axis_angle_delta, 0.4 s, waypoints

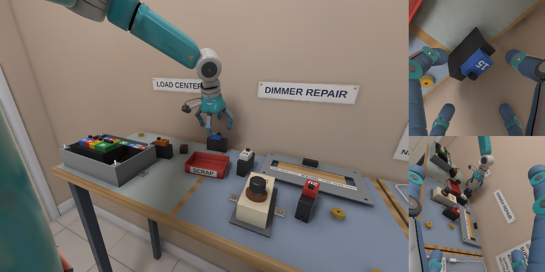R 402 -236 1166, 3 100 -7, 100 -3 4, 126, tips 0 -73 123, 72 0 123, 0 72 123, -72 0 123. L 561 483 954, 35 18 -92, -45 89 0, 81, tips 0 47 123, 47 0 123, 0 -47 123, -47 0 123. Base. Head 48 22. Camera 138 69 1151, 62 69 -37, 74 -67 0

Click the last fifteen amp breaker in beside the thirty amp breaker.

left position: 0.2 0.2 -0.6; rotation: 0.35 0.10 -0.93 0.2; gripper: 6.4; thumb: 0.0 -1.0 0.0; index: -1.0 0.0 0.0; middle: 0.0 1.0 0.0; ring: 1.0 0.0 0.0
